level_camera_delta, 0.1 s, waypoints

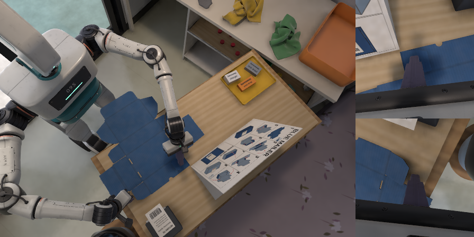R -166 1078 -45, 20 97 14, -64 23 -73, 0. L 65 1078 122, 13 87 -47, -86 -13 -48, 0. Base. Camera 1113, 4 95 30, 100 -5 0

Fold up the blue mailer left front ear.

R512502507501499499500 L500508501501500501501 B500500500
